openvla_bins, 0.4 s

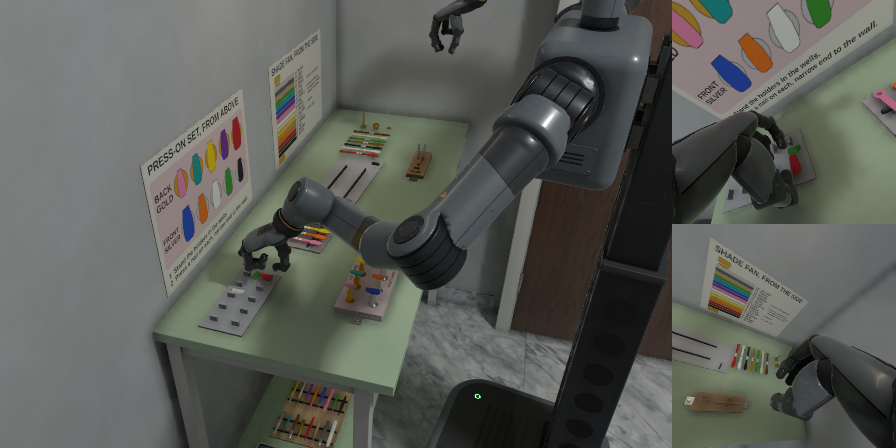R 296 -479 1553, 1 84 54, -75 -35 56, 22, tips 17 28 124, 25 66 125, 6 66 124, -13 40 66. L -153 99 1242, 1 84 54, 99 7 -12, 17, tips 17 -23 108, 26 -69 109, 6 -44 75, -13 -40 66. Base. Camera 790, 0 -84 -54

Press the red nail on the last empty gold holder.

128 128 128 128 128 128 58 128 128 128 128 128 128 128 128 128 128 128 128 128 137 133 128 129 129 49 128 129 128 128 127 128 128 128 128 128 128 128 128 128 128
